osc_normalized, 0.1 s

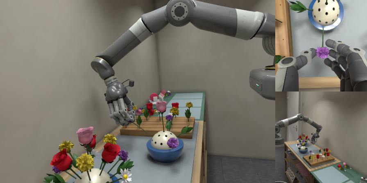R 672 63 168, -37 -1 -93, 10 99 -5, 32, tips 0 -24 175, 30 20 176, 0 31 178, -30 21 176. Base. Camera 321 837 426, 35 -92 -16, -94 -34 -9

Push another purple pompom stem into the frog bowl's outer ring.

[-0.011, 0.034, -0.025, 0.027, 0.040, 0.025, 0.78, 0.000, 0.000, 0.000, 0.000, 0.000, 0.000, 0.000, 0.000, 0.000, 0.000, 0.000, 0.000, 0.000, 0.000, 0.000]
